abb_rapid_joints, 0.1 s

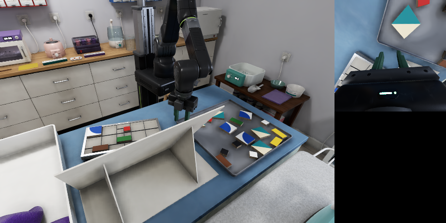R joints 24 47 82 0 51 47, 516 -274 59, -1 0 -100, 94 34 -1, 37. Torso joints 495. Base. Camera 944 -711 541, -62 52 -58, 64 77 1
MoveAbsJ [23.8,46.6,82.4,-0.5,51.2,46.8], vmax, fine, tool0;
g_MoveTo 36.5;
Set_torso [495.4];
Set_base [0.0,0.0,0.0];

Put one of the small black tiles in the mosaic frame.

MoveAbsJ [19.1,48.6,77.9,-0.1,53.3,57.2], vmax, fine, tool0;
Set_base [0.2,0.1,0.0];
